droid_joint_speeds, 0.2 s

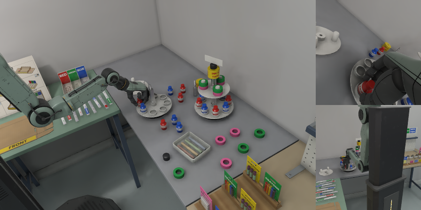R joints 6 5 93 -2 -61 4, 619 -39 69, 0 0 -100, 99 -15 0, 26, tips 19 34 148, 31 80 150, 7 78 150, -13 52 68. Torso joints 797. Base. Camera 42 -989 893, 46 63 -62, 73 -67 -14

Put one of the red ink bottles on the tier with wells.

[-0.01, 0.00, 0.00, -0.01, 0.00, 0.02, 0.77, -0.001, -0.005, -0.004, 0.000, 0.006, 0.000, 0.000, 0.000, 0.000, 0.000, 0.000, 0.000, 0.000, 0.000, 0.000, 0.00]
